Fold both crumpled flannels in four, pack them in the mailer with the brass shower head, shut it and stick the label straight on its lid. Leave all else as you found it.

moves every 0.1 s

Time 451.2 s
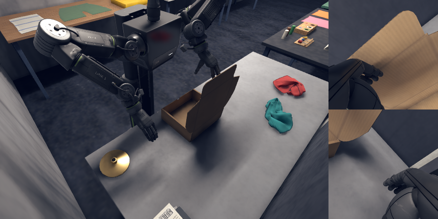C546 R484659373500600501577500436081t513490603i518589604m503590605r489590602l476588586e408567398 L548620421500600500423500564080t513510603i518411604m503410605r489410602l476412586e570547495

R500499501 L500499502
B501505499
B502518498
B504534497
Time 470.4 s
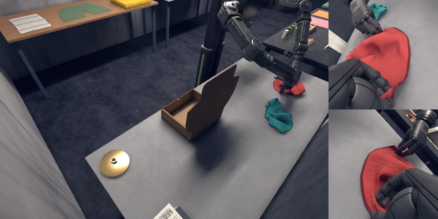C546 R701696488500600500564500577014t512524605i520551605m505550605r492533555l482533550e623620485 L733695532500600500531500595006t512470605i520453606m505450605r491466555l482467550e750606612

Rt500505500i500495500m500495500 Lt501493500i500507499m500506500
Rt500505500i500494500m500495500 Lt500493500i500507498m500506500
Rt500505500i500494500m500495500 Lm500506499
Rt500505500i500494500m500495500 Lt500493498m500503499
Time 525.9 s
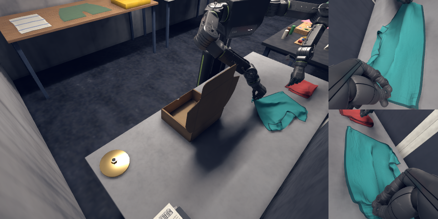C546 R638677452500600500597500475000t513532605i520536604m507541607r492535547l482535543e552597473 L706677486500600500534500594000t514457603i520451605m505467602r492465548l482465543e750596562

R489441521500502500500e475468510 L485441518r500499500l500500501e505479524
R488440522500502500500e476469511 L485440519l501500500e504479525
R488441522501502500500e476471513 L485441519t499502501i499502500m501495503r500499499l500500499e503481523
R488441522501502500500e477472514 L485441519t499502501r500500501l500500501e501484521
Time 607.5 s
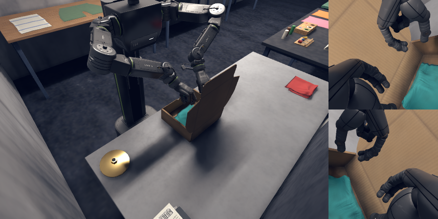C546 R531658421516597482593479469027t513520604i520559605m505559605r492534555l482533550e440588406 L552658440516597482477521595026t513480605i520441605m506441605r492466555l482468550e575589530

R449462521508498508500t500497500i500503500 L485462553509502507500m500497500
R446464520508498508500t500496500i500504500m500503500 L486465556509502507500t500504500i500496500m500496500
R448467519507498508500m500503500 L487467554508502506500
R462476514505498506500m500502500 L490476539506502505500
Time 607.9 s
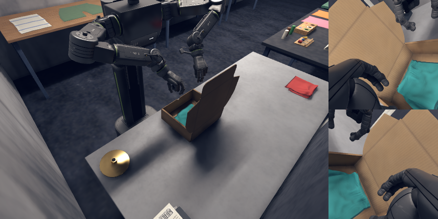C546 R517647426510599490594487469034t512516604i520563605m505562605r492534555l482533550e425578406 L548648455509599489478513597033t513483605i520438605m506438605r492466555l482468550e577579544

L494486522
hold
R498499500501500501500
R500500500
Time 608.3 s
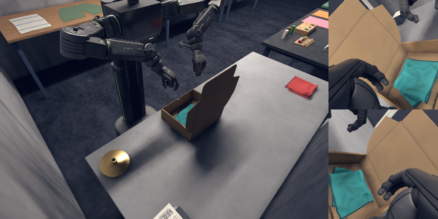C546 R509643429506600493595492470036t512515604i520564605m505564605r492534555l482533550e421575407 L546643462506600493479508597036t513485605i520436605m506436605r492466555l482468550e577576549

hold
hold
hold
R499499501
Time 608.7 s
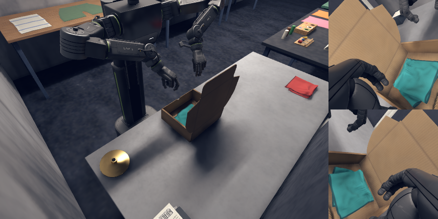C546 R509643429506600493595492470036t512515604i520564605m505564605r492534555l482533550e421575407 L546643463506600493479508597036t513485605i520436605m506436605r492466555l482468550e577576549

hold
R499499501
Re502497501
hold
hold
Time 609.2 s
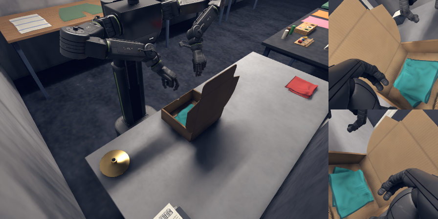C546 R509643429506600493595493470036t512515604i520564605m505564605r492534555l482533550e421575407 L546643462506600493479508597036t513485605i520436605m506436605r492466555l482468550e577576549

hold
R515510508504499500500i500499500 L508500508501501500500
R531520515507497500500t500501500i500500501 L516500515502502501500e500498523
R544528521510496500500t501505500i500498500m500498500l500500499 L524500522502503502500e499499533
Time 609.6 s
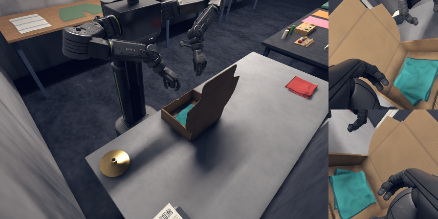C546 R513645431506600496595494471036t512515604i520564605m505564605r492534555l482533550e425576406 L548643464505600494480507598036t513485605i520436605m506436605r492466555l482468550e577576552

R550530523511496500500t500502500l500500499 L527499524502503503500e499504538
R550531524512496500500t500504500i500497500m500498500 L528499525503504503500e499510539
R550532524511496499500t500499500i500499500m500501500l500500501 L526499524503504502500e498514536
R548533523511496499500t500499500m500499500 L525499523503504502500e497513533
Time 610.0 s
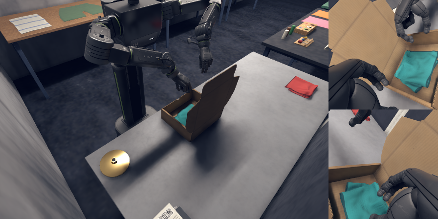C546 R529655438504599509597498474030t513519604i520561606m505562605r492534555l482533550e443582407 L557643472502600497484504599036t513485605i520436605m506436605r492466555l482468550e576578565

R547535522510497499500 L522500521503503502500
R543539521508497499500m500499500 L517499517
R539543519506498499500 L512499512502502501500
R533547517e536537518 L506499507
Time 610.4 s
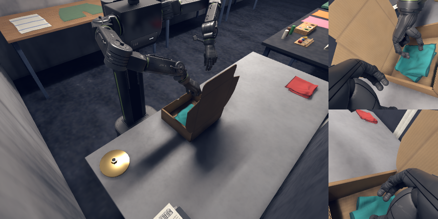C546 R543668445504598519598501478031t513517604i520561605m505561605r492534555l482533550e457592412 L563643478500600499486501599036t513485605i520436605m506436605r492466555l482468550e575581573

R526549514e532538519
R518548510
R510545506
R504540502
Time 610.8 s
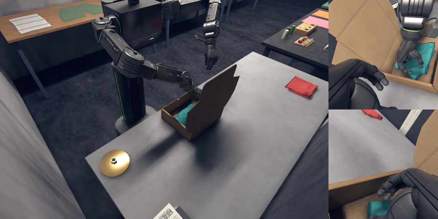C546 R551683449504598520598501478031t513517604i520561605m505561605r492534555l482533550e466603417 L564643479500600500487500599036t513485605i520436605m506436605r492466555l482468550e575582574

R500535501
R499528500
R498521500
R498513500
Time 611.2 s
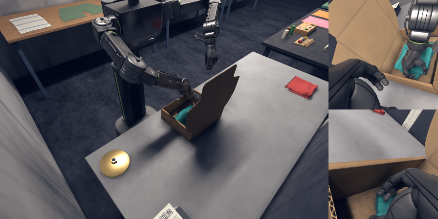C546 R551693449504598520598500478031t513517604i520561605m505561605r492534555l482533550e467611420 L564643479500600500487500599036t513485605i520436605m506436605r492466555l482468550e575582574

hold
hold
hold
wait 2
Rm500501501 L499500499
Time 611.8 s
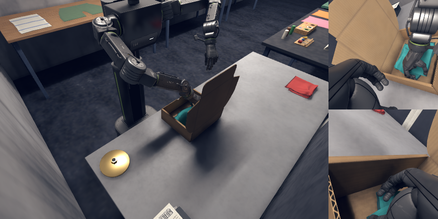C546 R551694449505598520598500478031t513517604i520561605m505561605r492534555l482533550e467613420 L564643479500600500487500599036t513485605i520436605m506436605r492466555l482468550e575582574

hold
L499499498
hold
L499499499
hold
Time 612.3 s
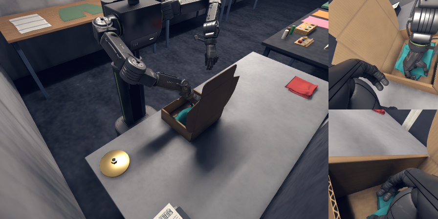C546 R551694449505598520598500478031t513517604i520561605m505561605r492534555l482533550e467613420 L564643478500600500487500599036t513485605i520436605m506436605r492466555l482468550e575582573

Rm500501502
hold
R498501501500499500500t500501500i500499500m500500501
R497501501499497501500t500506499i500496499m500498499r500500499l500500499
R496501502499495501500t500510498i500495499m500496498r500500497l501500498
R496501503498493501500e502499501
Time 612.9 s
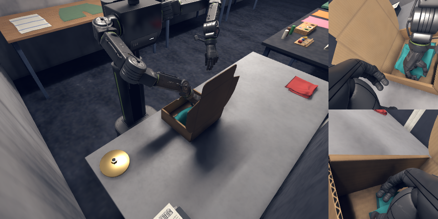C546 R551695450504598519598500481021t513524603i520557605m506558604r492534553l482533549e467612420 L564643478500600500487500599036t513485605i520436605m506436605r492466555l482468550e575582573

R495500502498493501500i500497500m500497500l501500498e500500500
R495500502498493500500t500503500m500498500r500500498l501500498e500501500
R495500502498493500500i500498500m500498500r500500498e500501500
R495500502498492500500t500502500i499498500m500497500r500500498l500500498e498500499
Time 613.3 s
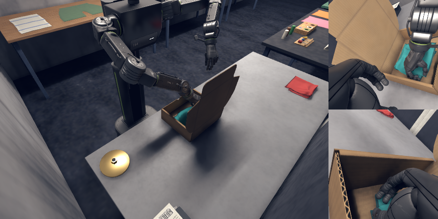C546 R550695450502598517599500488015t513528603i520555605m506556604r492533551l483533547e467612420 L564643478500600500487500599036t513485605i520436605m506436605r492466555l482468550e575581573

R495500502498492500500t500502500i499498500r500500498l500500498
R495499502498493500500t500503500i500497500m500497501r500500498l500500498
R495499502498493500500m500497500r500501498l500500498
R495500502498493500500t500503500i500498500l500501498e501497500
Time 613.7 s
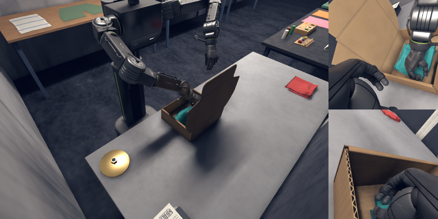C546 R549695450501599515600500498009t513531603i520552605m506553604r492534549l482533544e466612419 L564643478500600500487500599036t513485605i520436605m506436605r492466555l482468550e575581573

R496500501499494500500t500503499i500497499m500497499e503499501
R497500501499496500500r499501499
Rm500498500l500501499
Rt500501500i500499500
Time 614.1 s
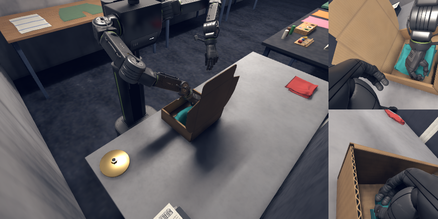C546 R548695451500599514600500502004t513533602i520549604m506550604r491535548l482535543e466611419 L564643478500600500487500599036t513485605i520436605m506436605r492466555l482468550e575581573

Rr500501499
Rm500499500
Rt500501500i500499500m500498500
hold
R498500500t500502500i500499500
Ri500499500
Rm499498500
R498500500t500502500i500499500
Ri500499500
Ri500498500m500498500
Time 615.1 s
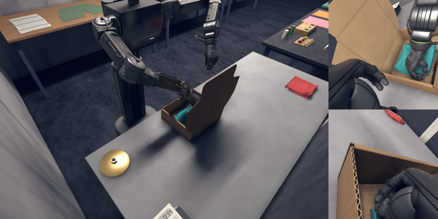C546 R548695451500599514600500502000t513536603i520546604m505547604r491536547l482535543e466611419 L564643478500600500487500599036t513485605i520436605m506436605r492466555l482468550e575581573

Rt500502499
Rm500498500r500501500
R498498500t499500500i499500500m500499500r500500501l500500501
R498496500t499496502i500502501m500501501r500500503
R497488499t499490502i500507501m500506501r500498507l500499504
R497477497t500490502i501507501m500507501r500499504l501498506
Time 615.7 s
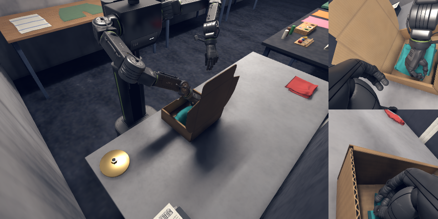C546 R548693450500599514600500502007t513530604i519550605m505550605r492535552l482534545e466610419 L564643478500600500487500599036t513485605i520436605m506436605r492466555l482468550e575581573

R496467495
R494461494r500500502l500499503
R490457491499503500500
R484454487498506499500l500500501e479470485
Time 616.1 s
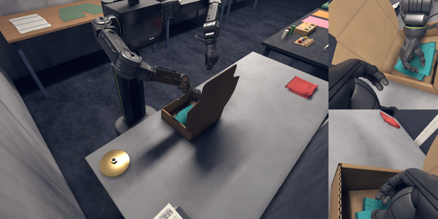C546 R546681448500599513600500501015t513525605i520553605m505554605r492534554l482532550e463603415 L564643478500600500487500599036t513485605i520436605m506436605r492466555l482468550e575581573

R478452483498509498500r500500501
R472451481497511497500 L497499499
R467453479496512497500t500498500i500502500m500502500 L493499496499499499500
R464455479495512498500t500499500i500501500m501500500r500499501 L488499491
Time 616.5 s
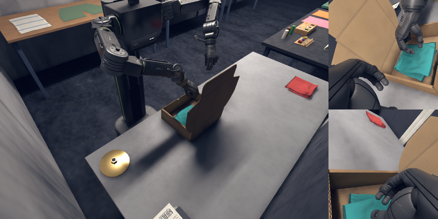C546 R538666441505599509599496489017t513524605i520554605m505555605r492534555l482533550e452594409 L563643478500600500487500599036t513485605i520436605m506436605r492466555l482468550e575581573

R460459479495511498500t500496500i500504500m500504500 L482499486498497498500
R456462480494510499500t500499500i500501500m500501500e456476491 L476499480498497498500
R453465481494509500500t500494500i500505500m500505500 L471499476497496497500
R451466481493509501500t500499500i500501500m500500501 L467500473496496497500
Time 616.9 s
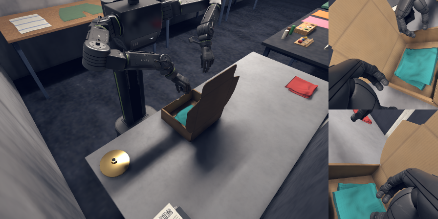C546 R524653434507600502597493478025t513521605i520558605m505558605r492533556l482533550e437587406 L557643471503600498483503599036t513485605i520436605m506436605r492466555l482468550e576580565

R450467481493508501500t500495500i500505500m500505500 L465499471496496497500e503496454
R449468482493508501500t500495500i500505500m500505500 L464500471496496497500e501496451
R460476486495506501500i500505500 L472499477497496498500
R475485492 L482499486
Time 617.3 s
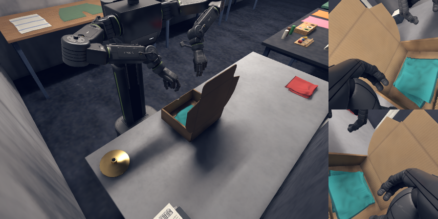C546 R510644428507600494595492471034t513516605i520563605m505563605r492533556l482533550e420582405 L546643462506600494479507598036t513485605i520436605m506436605r492466555l482468550e577579551

Rm500501500
L498500500499500500500
hold
hold
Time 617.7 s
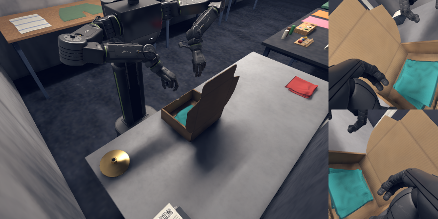C546 R509643428506600494595492470036t513515605i520564605m505563605r492533556l482533550e417581406 L546643461506600493479508597036t513485605i520436605m506436605r492466555l482468550e577579548

hold
hold
hold
L500500502
L501500502
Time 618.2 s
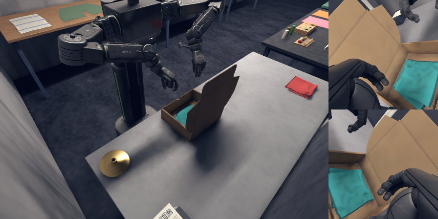C546 R508643428506600494595492470036t513515605i520564605m505563605r492533556l482533550e417581406 L545643461506600493479508597036t513485605i520436605m506436605r492466555l482468550e577579548

hold
hold
hold
hold
B501503500
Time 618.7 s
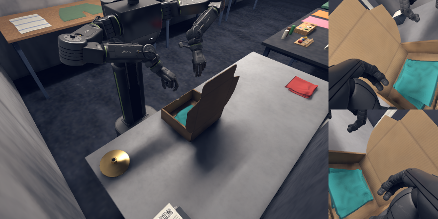C546 R509643428506600494595492470036t513515605i520564605m505563605r492533556l482533550e417581406 L546643461506600493479508597036t513485605i520436605m506436605r492466555l482468550e577579549

B504511501
R501500501 B508521502
B511532503
B514541504
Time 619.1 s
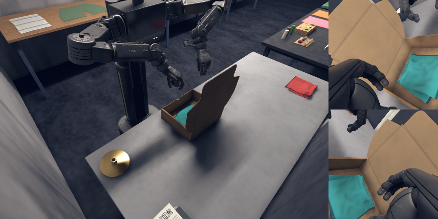C546 R518643432506600494595492471036t513515605i520564605m505563605r492533556l482533550e426581408 L555643466506600494478508597036t513485605i520436605m506436605r492466555l482468550e584579553

B517550505
B520556505
R499499501 B522561506
B523564506
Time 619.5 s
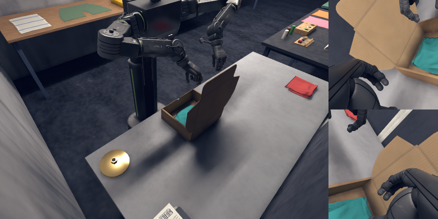C546 R543643443506600494596492472036t513515605i520564605m505563605r492533556l482533550e449581418 L579643477506600494477508597036t513485605i520436605m506436605r492466555l482468550e606579564

B523567507
B523567506
B523566506
B522562506
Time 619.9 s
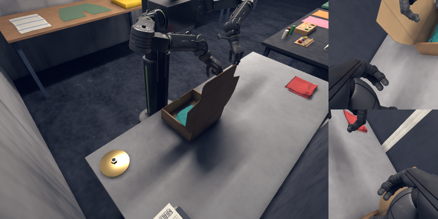C546 R571643457506600494596492474036t513515605i520564605m505563605r492533556l482533550e478581429 L607643492506600493475508596036t513485605i520436605m506436605r492466555l482468550e632579578

B520558506
B518551505
B515544504
B512535503
